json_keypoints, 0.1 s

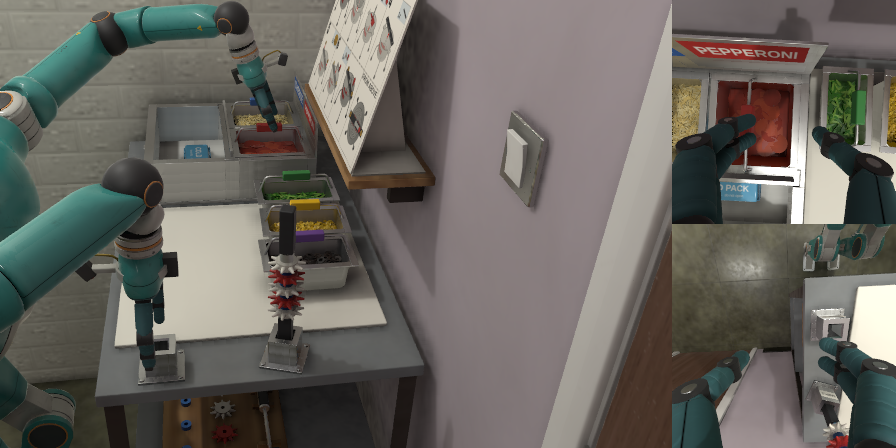R 364 -328 989, 0 0 -100, 0 100 0, 77, tips 0 -47 146, 12 46 147, -12 46 147. L 611 350 1030, 35 2 -94, 0 -100 -2, 62, tips 0 40 146, 12 -39 147, -12 -39 147. Base. Camera 438 -1108 1631, 19 84 -51, 98 -19 5
{"right": {"points": [363.1, -328.3, 1109.4, 363.4, -376.2, 989.2, 363.7, -279.6, 989.5], "thumb": [0.0, -47.4, 145.8], "index": [11.5, 46.4, 146.9], "middle": [-11.5, 46.3, 146.8]}, "left": {"points": [568.7, 348.3, 1142.0, 610.6, 309.2, 1028.9, 610.4, 391.0, 1030.1], "thumb": [0.0, 40.2, 146.0], "index": [11.5, -38.6, 146.9], "middle": [-11.5, -38.8, 146.7]}, "base": [0.0, 0.0, 0.000]}

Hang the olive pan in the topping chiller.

{"right": {"points": [363.1, -328.3, 1109.4, 363.4, -376.1, 989.2, 363.7, -279.6, 989.6], "thumb": [0.0, -47.9, 145.9], "middle": [-11.5, 45.9, 146.9]}, "left": {"points": [564.9, 296.4, 1148.2, 609.0, 256.1, 1036.1, 608.8, 339.8, 1037.1], "thumb": [0.0, 41.1, 145.9], "index": [11.5, -39.9, 146.9], "middle": [-11.5, -39.7, 147.2]}, "base": [0.0, -0.1, 0.000]}
